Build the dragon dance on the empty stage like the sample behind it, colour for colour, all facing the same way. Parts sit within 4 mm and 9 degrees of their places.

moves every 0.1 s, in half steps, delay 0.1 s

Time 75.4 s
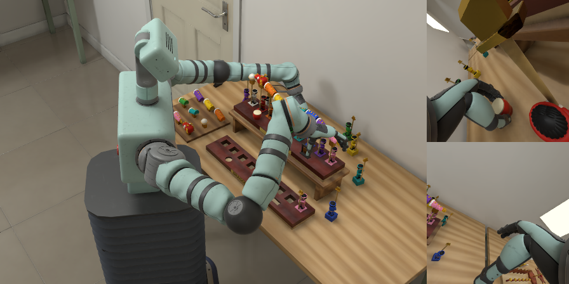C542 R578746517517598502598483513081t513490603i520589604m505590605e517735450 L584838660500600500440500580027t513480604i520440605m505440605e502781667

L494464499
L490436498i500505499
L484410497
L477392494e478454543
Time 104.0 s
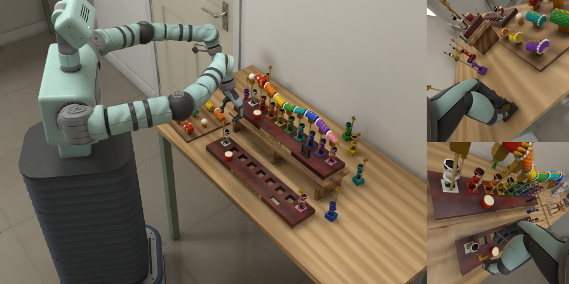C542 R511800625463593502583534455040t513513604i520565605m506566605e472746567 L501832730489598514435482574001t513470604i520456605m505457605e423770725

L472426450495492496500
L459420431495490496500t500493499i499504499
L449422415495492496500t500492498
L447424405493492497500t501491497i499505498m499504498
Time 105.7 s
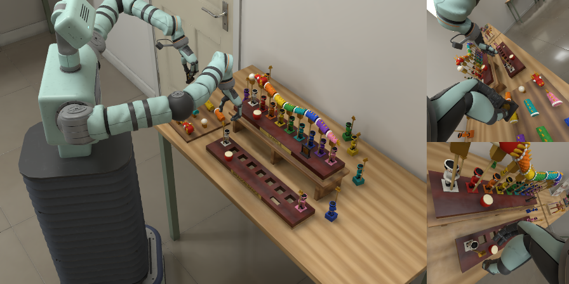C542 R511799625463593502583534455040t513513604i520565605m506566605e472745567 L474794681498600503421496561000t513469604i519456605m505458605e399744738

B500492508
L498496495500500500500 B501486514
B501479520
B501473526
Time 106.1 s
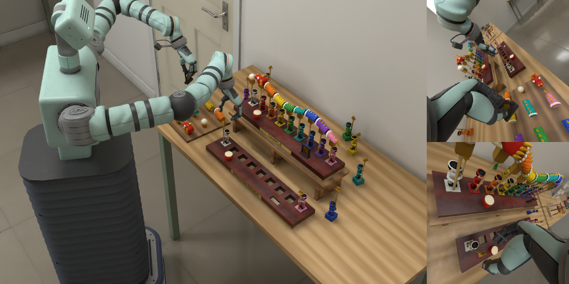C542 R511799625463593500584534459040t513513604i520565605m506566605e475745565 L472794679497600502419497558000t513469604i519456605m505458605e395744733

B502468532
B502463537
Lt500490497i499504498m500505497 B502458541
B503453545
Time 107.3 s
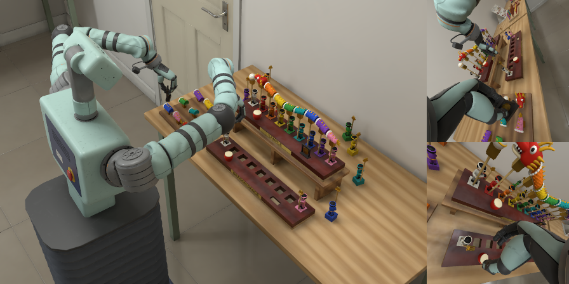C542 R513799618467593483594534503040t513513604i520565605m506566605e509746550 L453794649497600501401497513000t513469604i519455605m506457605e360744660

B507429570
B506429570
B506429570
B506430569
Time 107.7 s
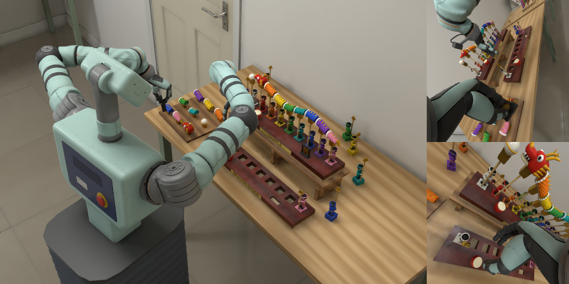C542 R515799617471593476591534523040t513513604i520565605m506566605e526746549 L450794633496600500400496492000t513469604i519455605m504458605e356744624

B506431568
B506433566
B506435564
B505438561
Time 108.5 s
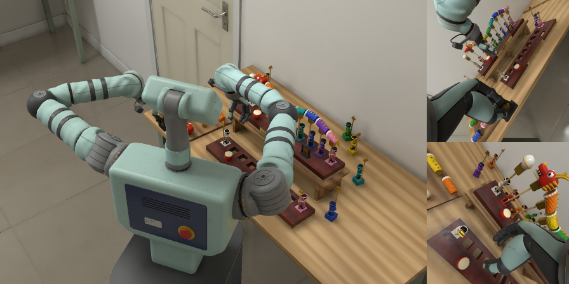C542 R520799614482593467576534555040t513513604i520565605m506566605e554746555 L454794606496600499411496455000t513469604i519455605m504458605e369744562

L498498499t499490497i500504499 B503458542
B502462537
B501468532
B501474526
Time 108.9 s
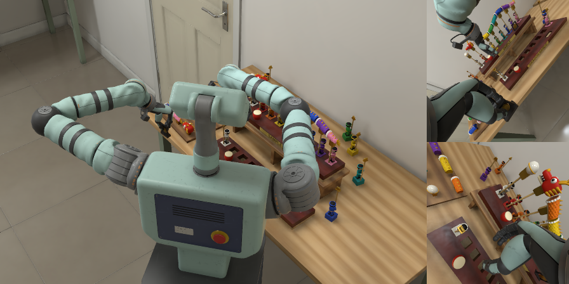C542 R521799614486593465569535564040t513513604i520565605m506566605e562746559 L456794598497600498417496445000t512469604i520455605m504458606e378744545

B501479520
B501485514
B501491509
hold
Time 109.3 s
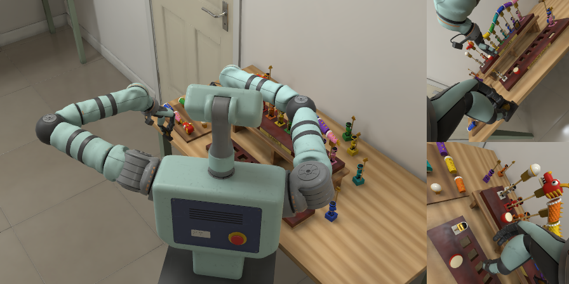C542 R522799614487593465566535567040t513513604i520565605m506566605e566746561 L458794595497600498419496441000t512469604i520456605m504458606e382744538

hold
hold
hold
hold
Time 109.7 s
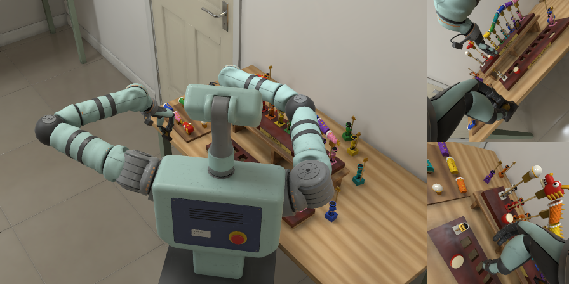C542 R521799614488593465566534567040t513513604i520565605m506566605e566745561 L457794595497600498419497441000t512469604i520456605m504458606e382744538

hold
hold
hold
hold
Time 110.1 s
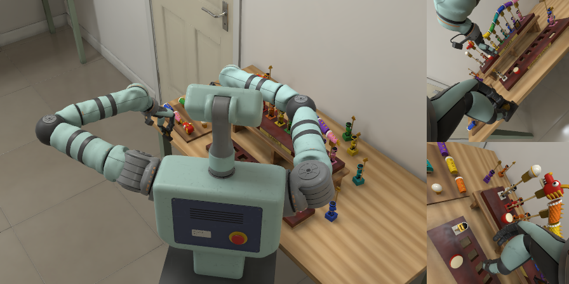C542 R522799614488593465566534567040t513513604i520565605m506566605e566745561 L458794595497600498419496441000t512469604i520456605m504458606e382744538

R503480497 L518496491
R510458498501498498500 L541494479499502502500
R519426502501494498500 L571500465498504504500
R531400504501492498500 L599512453498504504500
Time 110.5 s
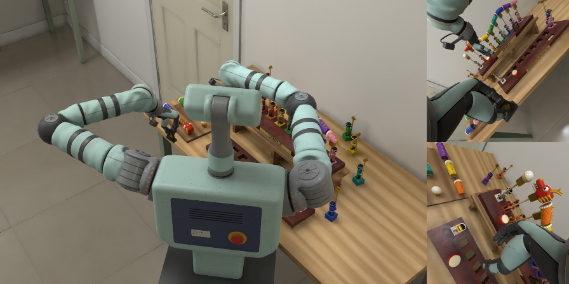C542 R523790615489593465565533569040t513513604i520565605m506566605e567740561 L466794591495600498418495442000t512469604i520456605m504458606e385746543

R550388506502492496500 L615524447499504502500m500506495
R571390509500492496500 L621534443499504502500
R594416511500492496500 L619538443499504502500
R617448510502490496500 L616540444499504502500
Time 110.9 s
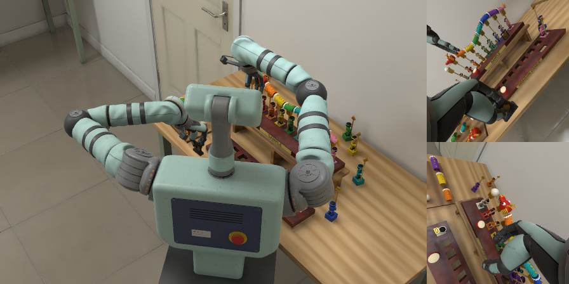C542 R539768617494593465561531573040t513513604i520565605m506566605e576728558 L492802579493600497417492445000t512469604i520456605m504458604e402758561

R630480509502490496500 L618542444499504502500
R633506508500492496500e579528481 L618542444498504504500
R634518507501490494500e575538482 L616542444498504504500
R634518505503488495500e575538475 L614542445499504502500
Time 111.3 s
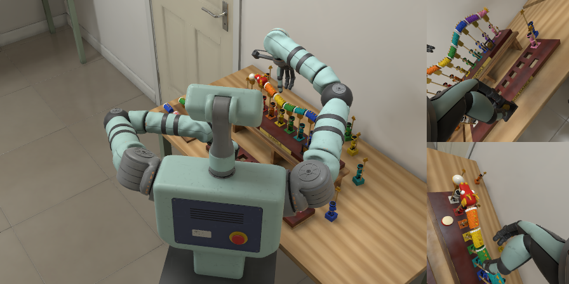C542 R568768620500594465556529578040t513513604i520565605m506566605e594732554 L518812567490599496415489448000t512469604i520456605m504458604e430768574

R631518503503484493500 L614542445499504502500
R629522502504480491500 L612544444499504502500
R627522501507478490500 L601534452499504502500
R622534499505476489500 L586530458497504501500e590530473
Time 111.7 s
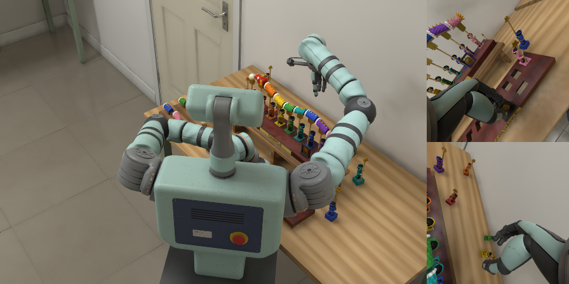C542 R598774622510595469546523586040t513513604i520565605m506566605e610740546 L542822556487599496414486451000t512469604i520456605m504458604e458775574

R608558499505476489500 L558520470
R590582500506480492500 L533512482500502500500t500490496i498505498m501506497
R571602500505486494500 L512506492
R555612501503492495500
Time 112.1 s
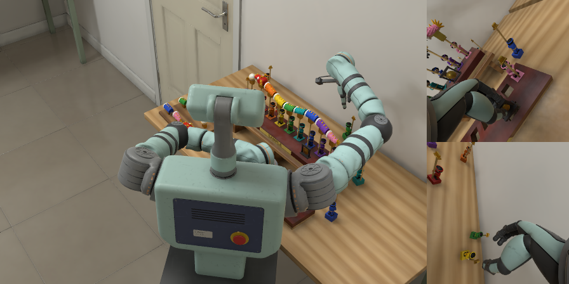C542 R620791622519595475534518592040t513513605i520565605m506566605e619751539 L552825551485599496413485452000t512469604i520456605m506457605e468778570

R537608502502494496500
R522592499
R511564496
R503536497
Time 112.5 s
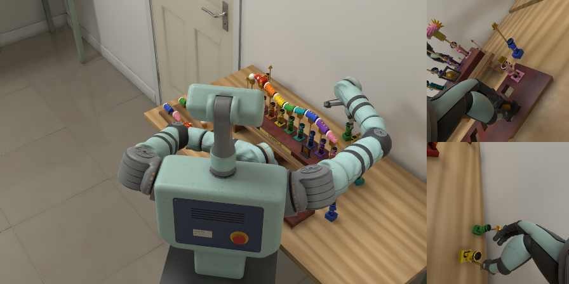C542 R627812623521595476532517593040t513513605i520565605m506566605e619761538 L552825552486599496413486452000t512469604i519456605m506457605e468779570

R499516497
hold
hold
hold
hold
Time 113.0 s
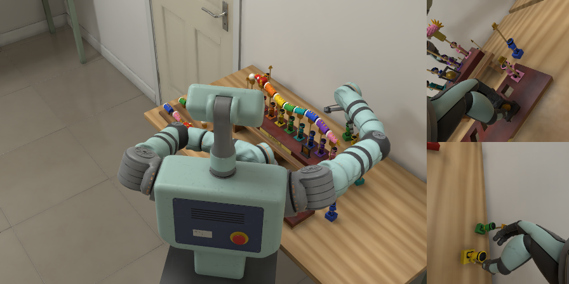C542 R627815623521595476532517593040t513513605i520565605m506566605e619762538 L552825552486599496413486452000t512469604i519456605m506457605e468779570

Li500504499
R495494497 L494498499
R492494498
L495496497
hold
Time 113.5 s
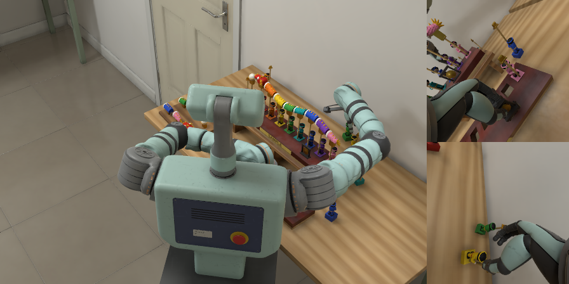C542 R627814623521595476532517593040t513513605i520565605m506566605e619762538 L551825552486599496413486452000t512469604i520456606m506457605e467779570

hold
hold
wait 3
R507520490500498500500t500507500i500495500m500494500 L498500499503496497500
R515546483500496500500t500513500i500489500m500489500 L497504501505490494500
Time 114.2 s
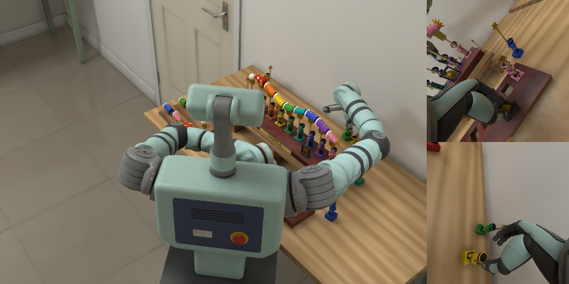C542 R627815623521595476531517593040t513513605i520565605m506566605e619763537 L551825552486599496414486452000t512469604i520456606m506457605e467779570

R513548482500496500500t500512500i500489500m500488500 L499504502506490492500t501490497
R509534486t500503499i499499500m500499499 L499502502507492494500
R503516493t500506498i499498499m500497498 L498500499
Rt500507498i499498499
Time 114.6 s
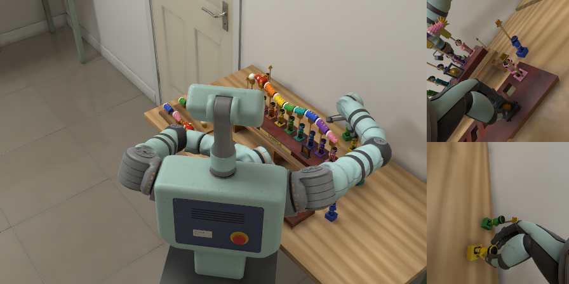C542 R630825620522595476529517594020t513524604i520556605m506557605e620767535 L551827553491600500416492446000t513469604i520456606m506457605e467781569

Rt500508498i500496499m500496499
R497496497m500496500
R497496497
Rm499496499
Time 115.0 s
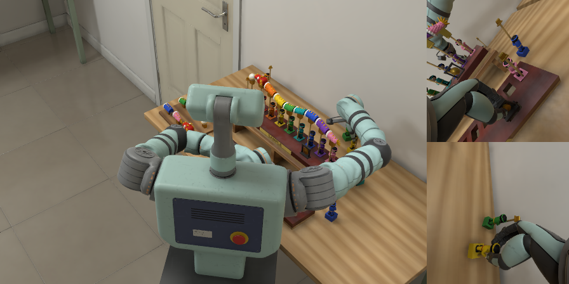C542 R630825620522595476529517594015t513527603i520554604m506556605e620767535 L551827553491600500416492446000t513469604i520456606m506457605e467781569

Rt500506499i499497500m499495499
R496494498
R497482497m500495498
R496464494t500508498i500497499m500494498
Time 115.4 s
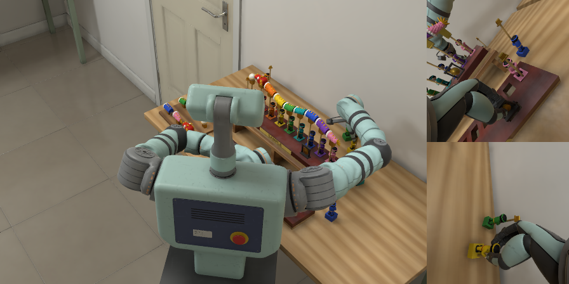C542 R630825620522595476529517594015t513527604i519554605m505555605e620766535 L551827553491600500416492446000t513469604i520456606m506457605e467781569

R492436488i500496499
R490410480e522454486
R488390474
R486378474
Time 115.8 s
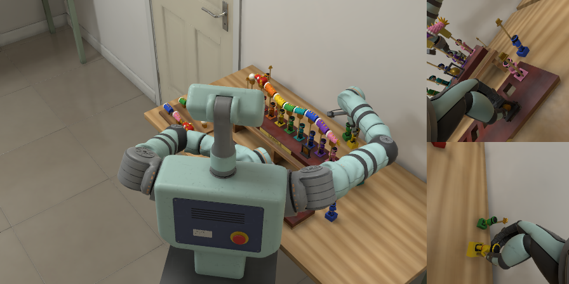C542 R629810617522595477529517594014t513527604i520552605m505554605e625757531 L551827553491600500416492446000t513469604i520456606m506457605e467781569

R486374474500500500500
R486380474
R487396476
R490414480
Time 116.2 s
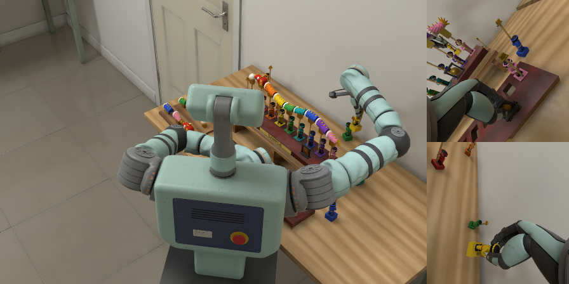C542 R626784612522595477529516594014t513527604i520552605m505554605e628746528 L551827552491600500416492446000t513469604i520456606m506457605e467781569

R490442484
R491468487 Lt502490497
R495484491
hold
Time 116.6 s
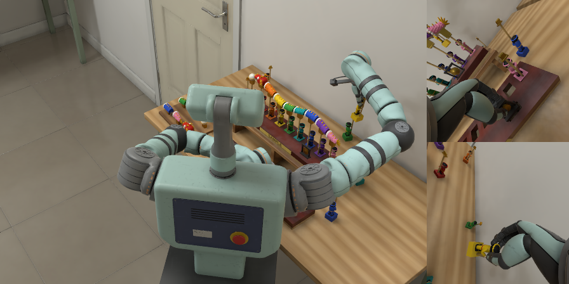C542 R625774609522595477529516594014t513527604i520552605m505554605e629742527 L551827553491600500416492446000t513469604i520456606m506457605e467781569

hold
R496496498
hold
hold
hold
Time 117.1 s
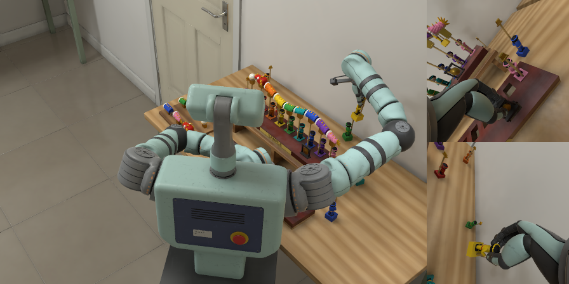C542 R625774609522595477529516594014t513527604i520552605m505554605e629742527 L551827553491600500416492446000t514469604i521456606m506457605e467781569

hold
L498498499501502498500
L496498498499506497500
L495500497498506499500
L496504498
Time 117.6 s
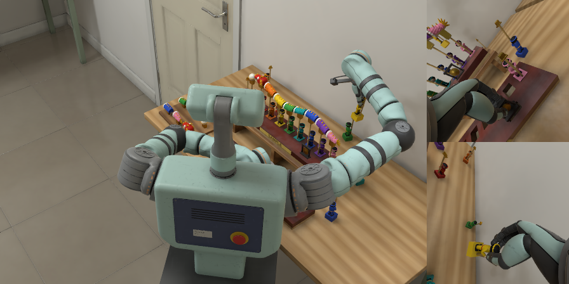C542 R625774609522595477529516594014t513527604i520552605m505554605e629742527 L551827552491600500415493448000t514469604i521456606m506457605e466781569

L498506499
L499504497
Rt499509498 L499504497
L498506499
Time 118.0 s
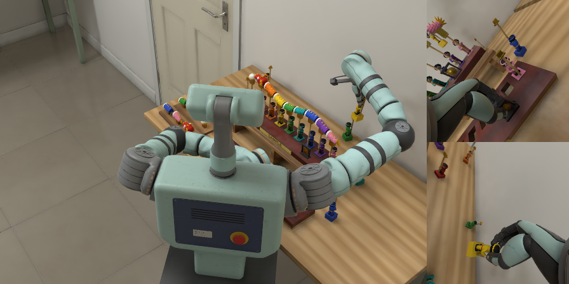C542 R625774609522595477529516594014t513527604i520552605m505554605e629742527 L551829552491600500415492448000t514469604i521456606m506457605e466782569

L496504498
L496500498
hold
hold
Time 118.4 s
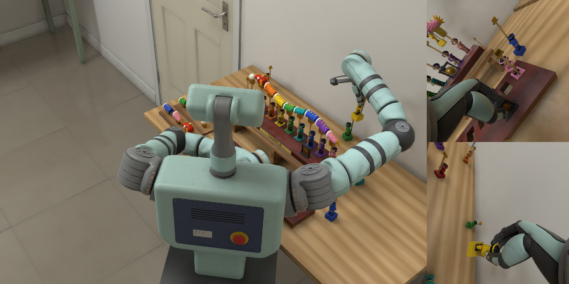C542 R625774608522595477529516594014t513527604i520552605m505555605e629742527 L551830552491600500415492448000t514469604i521456606m506457605e465783569

R490480498 L496500498t500495498i499502499m499504498
R480458495 Lt500499500i500501500m500501500
R462428491500502500500 Lt500501500i500499500m500499500
R444406487 Lt500502500i500498500m500498500
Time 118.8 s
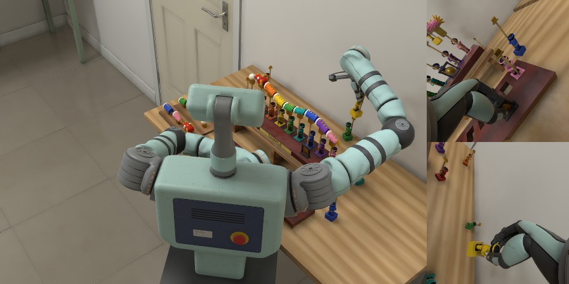C542 R621765608522595477530516594014t513527604i520552605m505555605e627738528 L551830552491600500415492448001t514470604i521455606m506457605e465783569

R419402485498502499500 L496490498t500502500i500497500m500497500
R398414482498504499500 L498478499t500503500i500497500m500497500
R383440477499506497500 L499466502500498500500t500508500i500490500m500489500
R369464473 L495458506499492497500t500513500i500486499m500485500
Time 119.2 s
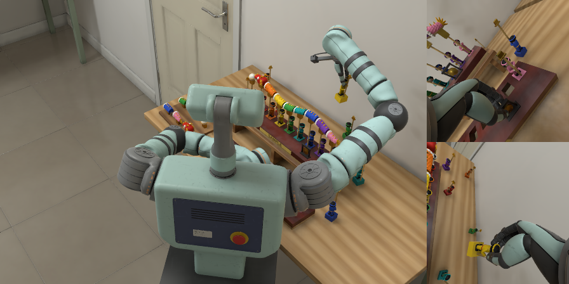C542 R600748604522594475533516593014t513527604i520552605m505555605e620725533 L551826553491600499415492448010t513474604i521450606m506452605e466780570

R365478473498504499500 L475458521498476495500t499515500i499484499m499483500
R363484472498506499500t499509497i499498499m501493497 L448462540497460492500t499510500
R362486474 L418470554496456489500t499504500
R369494475499504502500 L393478561498458490500t500501500
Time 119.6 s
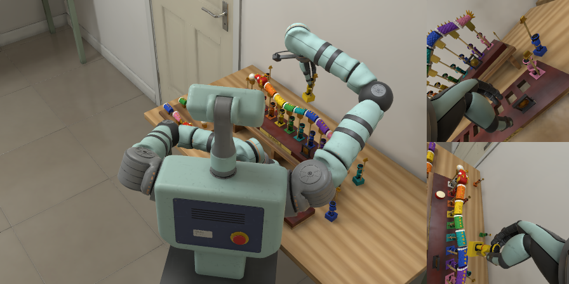C542 R570745598523594474536516592014t513527604i519552604m506554605e607713539 L541818561498600496431495428039t513487605i520435605m505435605e455778573

R383522477499506502500e434480533 L381484562499460493500
R402554479498504499500e446506537 L380490559500466496500
R425588485e462534540 L381496557500470496500
R446614488499502502500 L381498557500470496500
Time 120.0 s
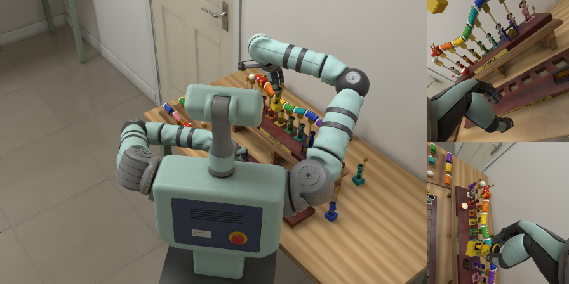C542 R548757594523594473539517591014t512527604i519552604m506555605e594713547 L515816575505600495452498412040t513487605i520434605m505435605e428776571

R460624490 L382496556502470496500
R471624491500502500500e484570534 L382492556503472495500
R479612493 L380488555503472495500
R485594493 L380486555502470496500
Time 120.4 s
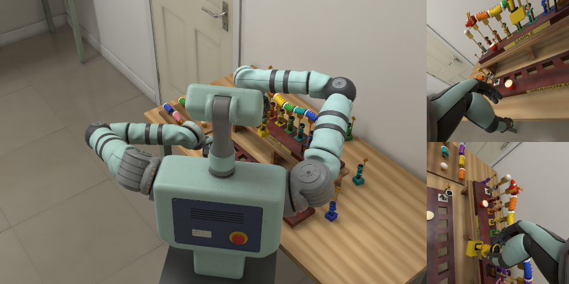C542 R541784593522593472540517590014t512527604i519552604m506555605e590727554 L488815588511599498473501404040t513487605i520434605m505435605e402769559

R492564494e496550514 L382484556502470496500
R497538497e498536508 L384480556503470495500
R501516498t501509497i500498500e503522503 L385476557503468495500
R503502497e502510501 L386474555504468495500e459444450
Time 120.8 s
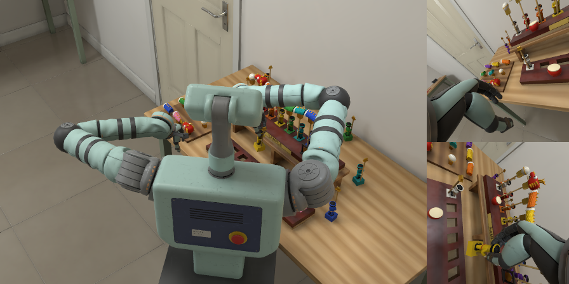C542 R539795592522593472540517590014t513527604i519553604m506555605e589735556 L461811601516599502497503400040t513487605i520434605m505435605e386758545

Re503500499 L385472557504468495500
L385468557504468495500
L385468557506466496500
L385468557506464496500
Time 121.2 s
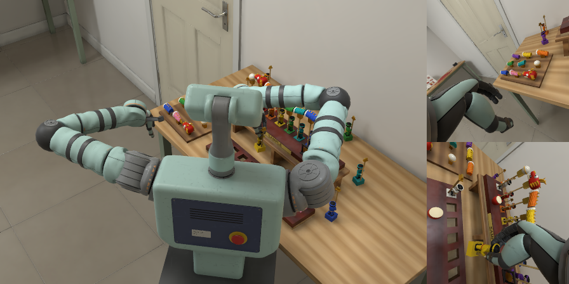C542 R539795592522593472540517590014t514527604i520553605m506554605e589734556 L435805614518598510522505403040t513487605i520434605m505435605e380747535

L388470556507464494500
L392474553507462494500
L401478547506462496500
L419486537507466499500
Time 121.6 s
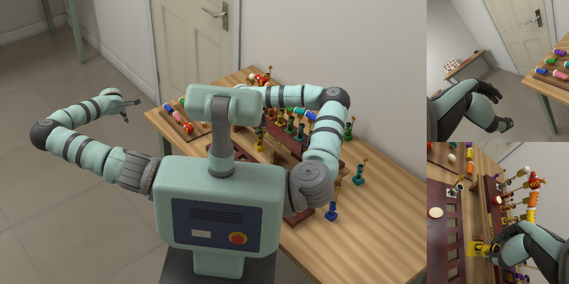C542 R539795592522593472540517590014t514527604i520553605m506554605e589734556 L410800627519596519549508413040t513487605i520434605m505435605e379744533

L444492525506474501500
L468496512504484500500
L488498503502492501500
hold
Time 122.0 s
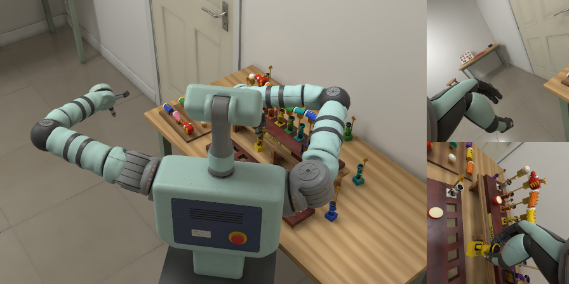C542 R539795592522593472540517590014t514527604i520553605m506554605e589734556 L401799631516596524560510421040t513487605i520434605m505435605e380745533

hold
hold
hold
R503498497 L505496498
R505500498 L508496497
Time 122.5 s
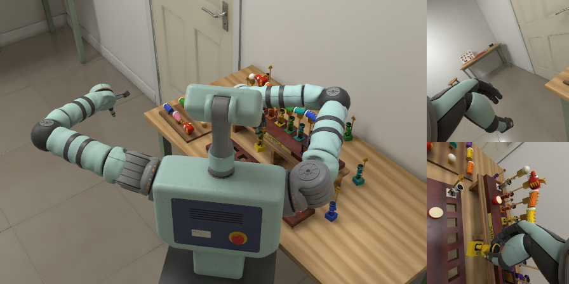C542 R539795592522593472540517590014t514527604i520553605m506554605e589734556 L401799631516596524560510421040t513487605i520434605m505435605e380745534

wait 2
R502496496
hold
B500501499
B500504495
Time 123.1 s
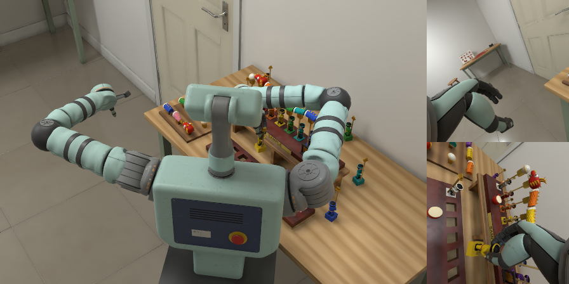C542 R540795592522593472540517590014t514527604i520553605m506554605e590735556 L402799631516596524560510421040t513487605i520434605m505435605e380745534

B500508488
B501514480
B501520472
B501525465
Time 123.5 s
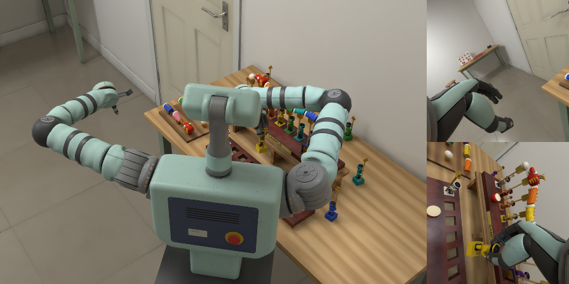C542 R541795591521594471544517588014t514527604i520553605m506554605e588735552 L405799636517596524556510418040t513487605i520434605m505435605e377745542

B502530458
B502535452
B502539446
B503542440
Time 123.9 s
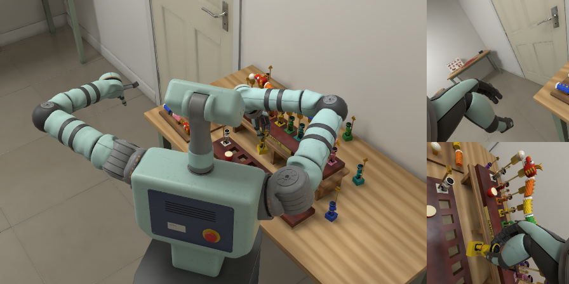C542 R541795589517593469556517581014t514527604i520553605m506554605e583735543 L413799652520596521544510411040t513487605i520434605m505435605e373745564

B504546434
B505549430
B505552427
B505554425
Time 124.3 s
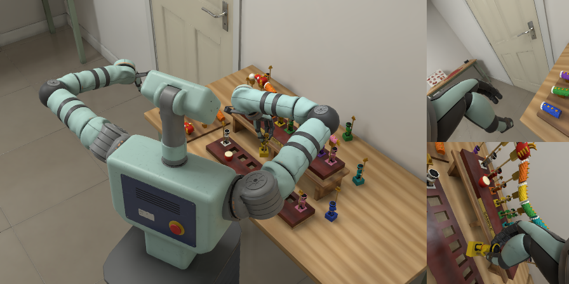C542 R543795585510594466571517568014t514527604i520553605m506554605e573735531 L430799673524596516525510404040t513487605i520434605m505435605e373745597

B505555422
B505556420
B505557419
B505557420
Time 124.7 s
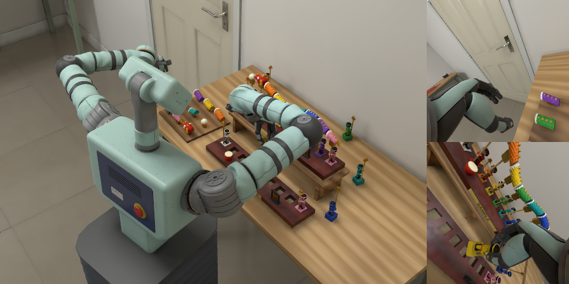C542 R542795580501593465586517548014t514527604i520553605m506554605e559735520 L455799693527596510501510401040t513487605i520434605m505435605e381745633

B506556420
B506556421
B505554424
B504552427
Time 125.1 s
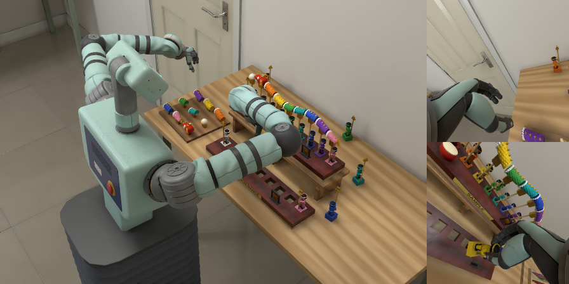C542 R542795576493593465594517529014t514527604i520553605m506554605e547735514 L481799705529596504479510403040t513487605i520434605m505435605e393745659

B504550430
B504547434
B504543439
B503539445
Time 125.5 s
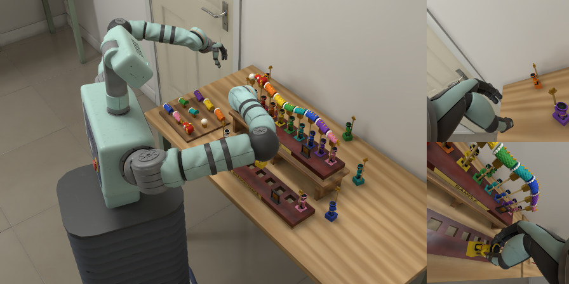C542 R539795571485593468598517505014t514527604i520553605m506554605e528735510 L512799712529596497456510411040t513487605i520434605m505435605e418745690

B502535451
B502530457
B502525464
B501520471
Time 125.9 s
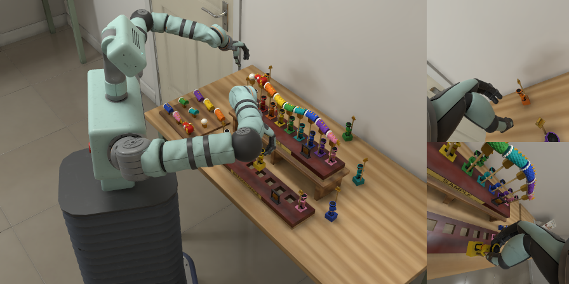C542 R538795569481593470598517490014t514527604i520553605m506554605e518735510 L531799712528596492444510418040t513487605i520434605m505435605e434745703

B500515479
B500510486
hold
hold
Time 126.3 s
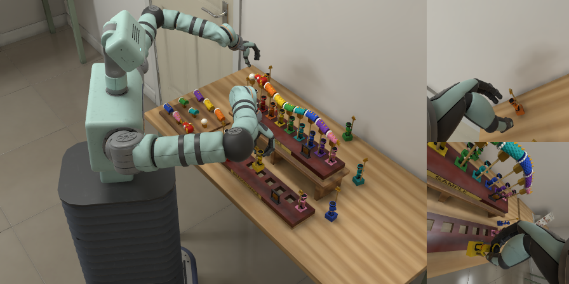C542 R537795568479593471597517485014t514527604i520553605m506554605e515735510 L539799711528596491439510422040t513487605i520434605m505435605e439745707

hold
hold
hold
hold
